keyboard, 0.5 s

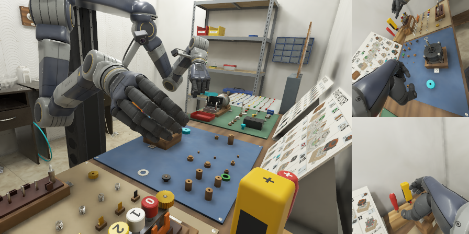R 11 103 297, 82 50 -26, -8 -35 -93, 63, tips 15 8 124, 21 86 125, 4 86 125, -12 86 122, -26 82 111. L 84 179 802, 0 100 0, -3 0 100, 9, tips 17 -30 106, 18 -65 108, 6 -43 74, -10 -40 66, -21 -39 59. Base. Camera 332, 2 32 95, 100 -6 0

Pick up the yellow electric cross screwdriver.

R> d17 r5 s45 i7 e16 l10 little -1 3 0 L> x1
